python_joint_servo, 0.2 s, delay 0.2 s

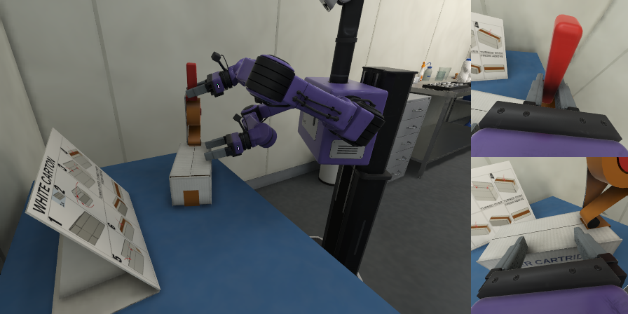R joints 65 12 91 113 -151 -116 -55, 501 78 126, 96 11 -26, 11 -99 0, 94. L joints 116 19 83 108 -104 -106 -43, 572 -8 319, 94 5 -33, 11 -98 16, 26. Torso joints 649. Base. Camera 389 882 473, 1 -91 -42, -100 -2 1
right.servo_j([1.134, 0.209, 1.580, 1.969, -2.637, -2.025, -0.963])
right.gripper.move(0.094)
left.servo_j([2.018, 0.338, 1.456, 1.878, -1.811, -1.842, -0.745])
left.gripper.move(0.026)
torso.move(0.649)
base.move(0.000, 0.000, 0.000)

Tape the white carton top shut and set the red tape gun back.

right.servo_j([1.131, 0.210, 1.579, 1.954, -2.619, -2.004, -0.968])
left.servo_j([2.013, 0.382, 1.452, 1.909, -1.822, -1.818, -0.745])
left.gripper.move(0.000)
torso.move(0.647)
